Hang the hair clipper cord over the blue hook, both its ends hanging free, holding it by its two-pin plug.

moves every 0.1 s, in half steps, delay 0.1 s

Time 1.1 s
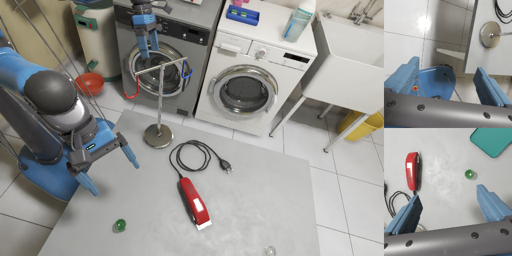C551 R475625305542587474422520441094e390595369 L482625430522591465475471408094e395595471

hold
B501502498
B504506491
B508513482
B512519474
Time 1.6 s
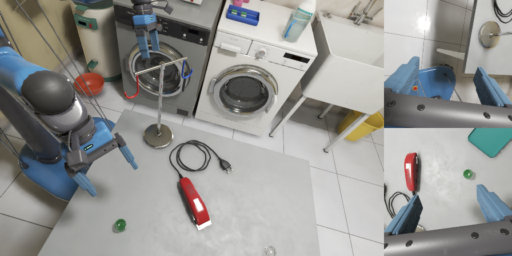C551 R474625304542587473421520443094e391595370 L483625429522591465473471408094e396595472

B515525465
B519530457
B523536450
B527540443
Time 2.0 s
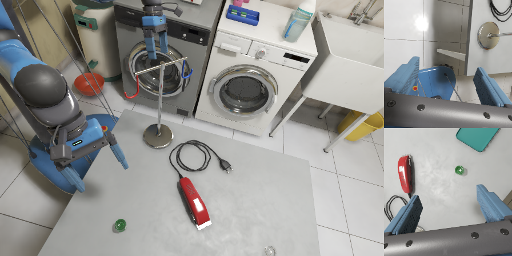C551 R467625306538587469415520452094e392595379 L491625428518591463462471412094e408595480

B529543437
B532546432
B534550428
B536552425
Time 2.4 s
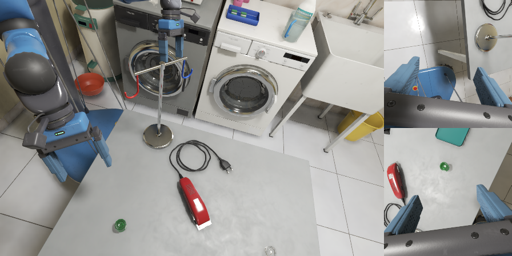C551 R456625309531587462407520470094e397595395 L504625424510591460446471421094e432595491

B537554422
B538554420
B538555420
B538554421
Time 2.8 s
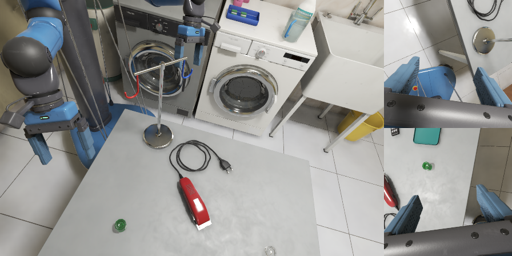C551 R444624316521587455402520494094e407595413 L518625417500591458428471437094e465595499

B536553422
L500500498 B535551424
B533549429
B531546433
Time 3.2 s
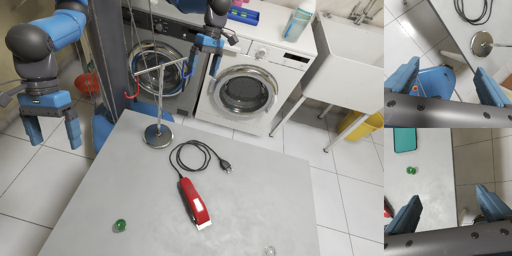C551 R435625325510587451404520517094e421595429 L530625406490591460415471456094e498595498

B528543438
B526539445
B522534452
B518528459
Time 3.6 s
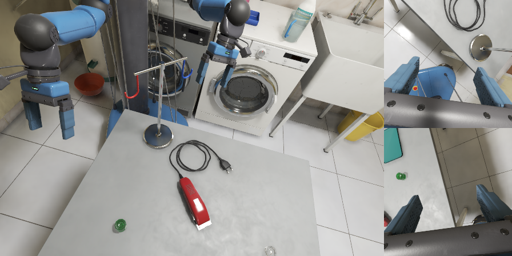C551 R429625334501587450408520534094e436595439 L538625395483591462409471472094e524595492

B515523467
B511518475
B507512484
B503505493
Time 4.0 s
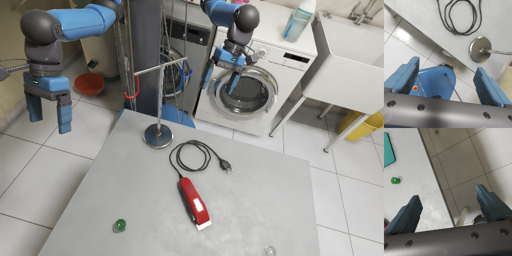C551 R427625338496587451412520543094e444595443 L541625389479591464406471481094e537595486

hold
hold
hold
hold
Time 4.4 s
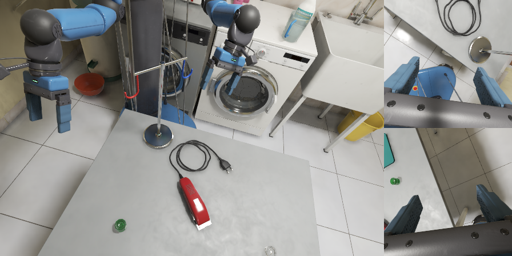C551 R426625339496587451412520543094e445595443 L540625389479591464406471481094e539595485

hold
L508504482494496496468
L514510458488490488500
L519516434482482478500
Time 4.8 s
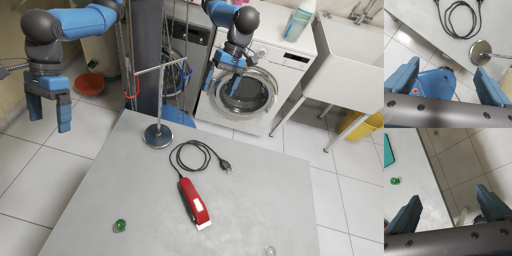C551 R426625339496587451412520543094e445595443 L542626386482590461406473480094e539595485

L525524418480476472500
L531534410482474468500
L533540410488474470500
L529550416492474476500
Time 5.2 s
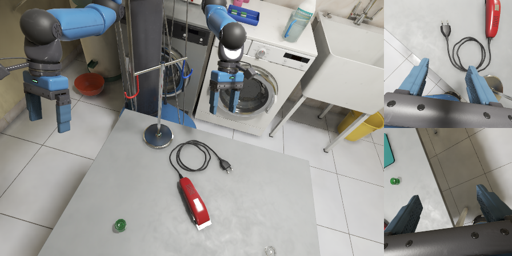C551 R426625339496587451412520543094e445595443 L548632368509586449407489466062e539594478

L525558422494474482500
L523560430496476488500
L519556438496480492500
L514544454496484494500
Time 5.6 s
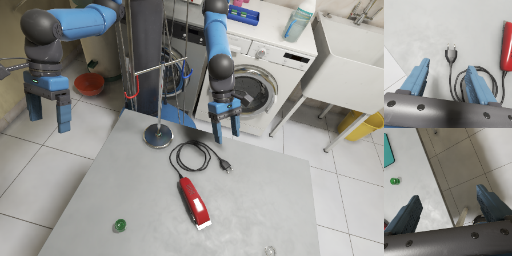C551 R426625339496587451412520543094e445595443 L553645351528582450414499449062e538591462

L508530470498490496500
L504514484500494500500
hold
hold
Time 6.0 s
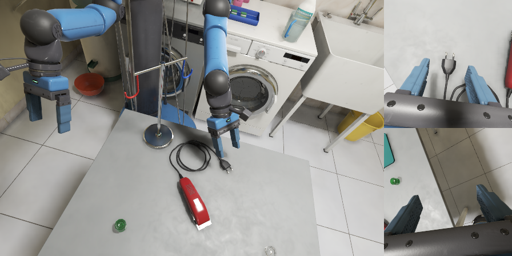C551 R426625339496587451412520543094e445595443 L555651345533581452418500443062e537587452

hold
L504514492498500498490
L508530482498498498500
L508540474500496500500
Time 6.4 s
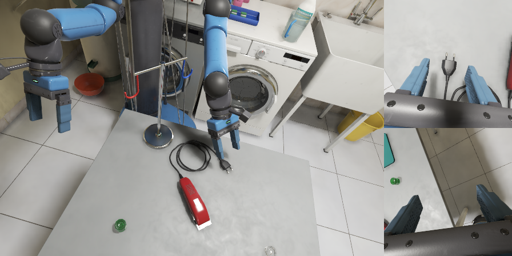C551 R426625339496587451412520543094e445595443 L555653344534580451418500443062e537586451

L508544474
L508540482500498500500
L506532490
L504526492
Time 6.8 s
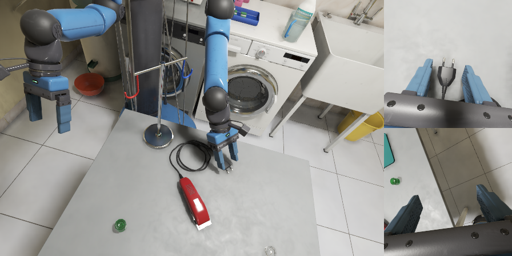C551 R426625339496587451412520543094e445595443 L557662339535580452419500441052e537580440

L504522494
L502514498
hold
hold
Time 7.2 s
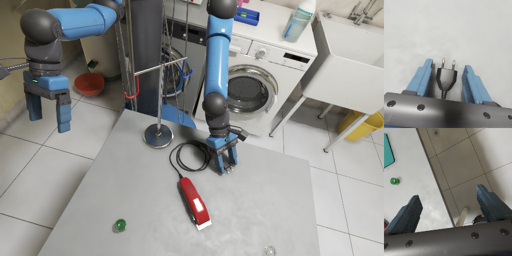C551 R426625339496587451412520543094e445595443 L558666338535580452419500441052e538575434

L500502500500500500460
L500502500500500500460
L500502500500500500460
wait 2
L500502500500500500462
L502502502
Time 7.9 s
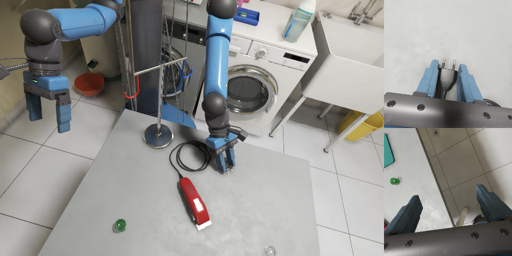C551 R426625339496587451412520543094e445595443 L557666338535580452419500441034e538575433

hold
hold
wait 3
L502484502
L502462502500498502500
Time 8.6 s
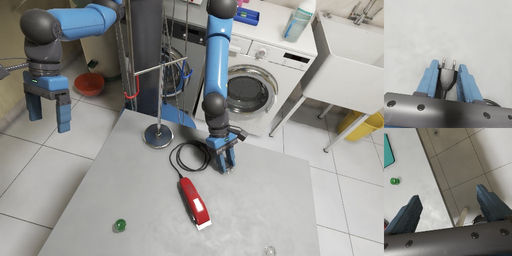C551 R426625339496587451412520543094e445595443 L557666338535580452419500441033e538575433

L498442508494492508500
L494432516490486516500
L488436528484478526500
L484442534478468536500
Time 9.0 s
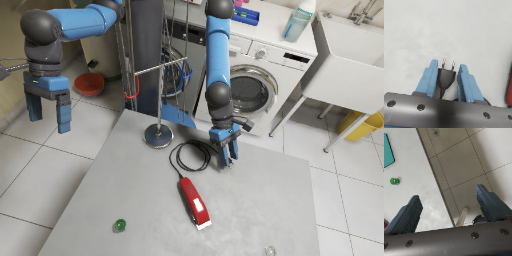C551 R426625339496587451412520543094e445595443 L557655340533581451423493437035e538583445

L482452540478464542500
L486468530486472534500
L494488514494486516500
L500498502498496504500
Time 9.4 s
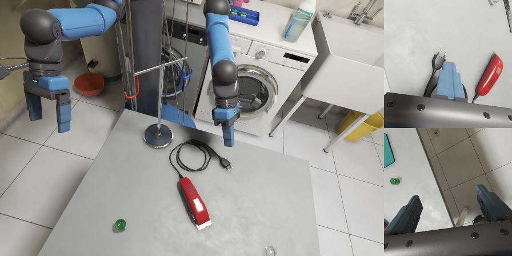C551 R426625339496587451412520543094e445595443 L554644348523581446445465424000e539590459

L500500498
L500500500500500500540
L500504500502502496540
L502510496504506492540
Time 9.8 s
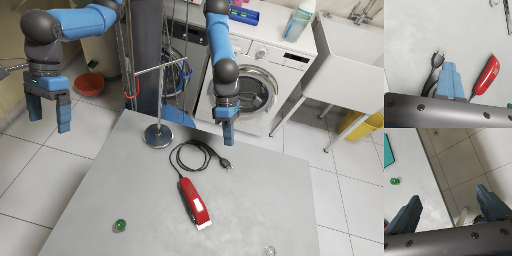C551 R426625339496587451412520543094e445595443 L554644348522581446447463424000e539590459

L504518492508512486540
L506526488512516480540
L506528486516518478540
L506530486516520476528
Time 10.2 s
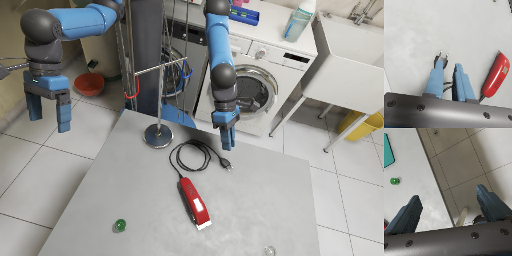C551 R426625339496587451412520543094e445595443 L555648346526582448438474426026e538588455

L506532486516518478500
L506534488514516482500
L506532490512512488500
L506532492508510492500
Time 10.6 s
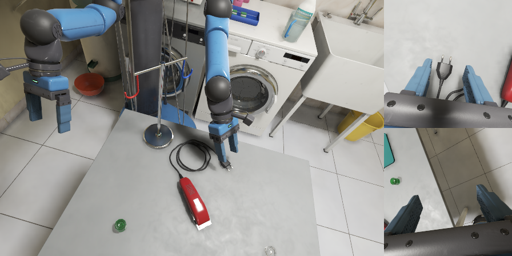C551 R426625339496587451412520543094e445595443 L556655343533582454425493434054e538584446

L506530490504506494500
L506530492502502498500
L504528492
L506528494500500500500
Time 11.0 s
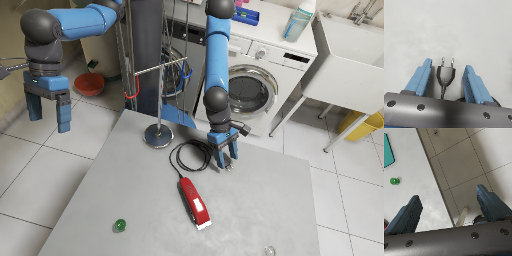C551 R426625339496587451412520543094e445595443 L557663341535583456422500438054e538579439

L504518496
hold
hold
L502504502502500500460
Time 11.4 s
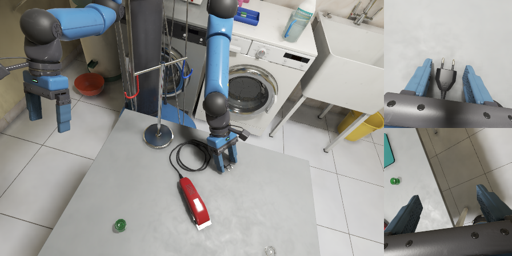C551 R426625339496587451412520543094e445595443 L558666340535583456422500438054e538575433

L502504502500500500460
L502504502500500500460
hold
L502504502502500500460
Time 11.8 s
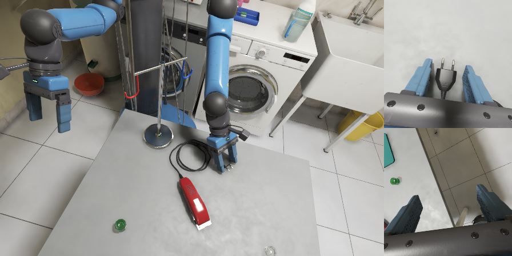C551 R426625339496587451412520543094e445595443 L558666340535583456422500438051e538575434

L502504502500500500464
hold
hold
L502486502
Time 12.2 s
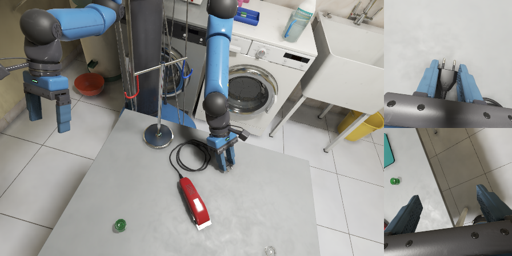C551 R426625339496587451412520543094e445595443 L558666340535583456421500438033e538575434

L502464502500498502500
L498442506494492508500
L494432516490484514500
L488434528484474524500
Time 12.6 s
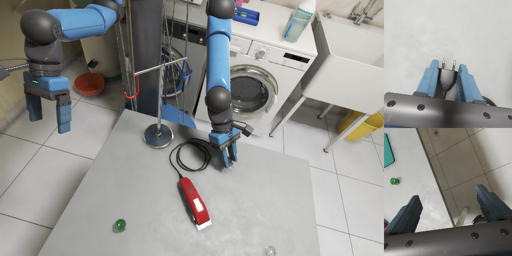C551 R426625338496587451412520543094e445595443 L558659340534583455423497436033e538581441

L484442536478466534500
L482450540478462540500
L480456538480462542500
L480458538482460544500
